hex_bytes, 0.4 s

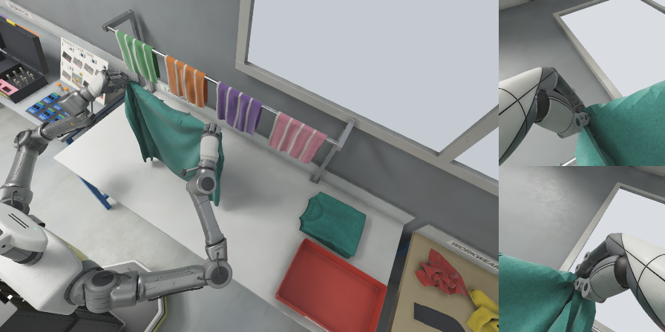R -58 831 683, 13 35 93, 3 -94 35, 0, tips 19 50 132, 26 60 135, 7 59 135, -12 54 132. L -431 831 910, 76 35 55, -30 94 -18, 0, tips 19 -50 131, 19 -63 135, 6 -57 133, -12 -57 132. Base. Camera 1461, 9 84 53, 99 -11 0

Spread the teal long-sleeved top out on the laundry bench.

7A285B90F842B1B6D0FFF8008008008008008008008008008008008007947AD9077C5B14937FFF800800800800800800800800800800800800800800800
